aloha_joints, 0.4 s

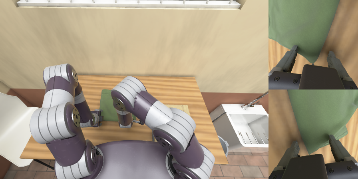R joints -52 41 27 112 53 -28 -90, 349 46 841, 47 -1 -88, 88 -1 47, 80. L joints 16 29 47 121 -11 -45 -97, 350 244 841, 47 0 -88, -88 0 -47, 80. Torso joints 740. Base. Camera 16 3 1608, 60 1 -80, 1 -100 0
[0.287, 0.505, 0.819, 2.118, -0.190, -0.779, -1.694, 0.85, -0.909, 0.719, 0.470, 1.957, 0.917, -0.490, -1.569, 0.85, 0.740, 0.000, 0.000, 0.000]

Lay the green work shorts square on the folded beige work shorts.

[0.285, 0.522, 0.824, 2.101, -0.187, -0.783, -1.694, 0.85, -0.902, 0.731, 0.476, 1.944, 0.897, -0.483, -1.564, 0.85, 0.740, 0.000, 0.000, 0.000]
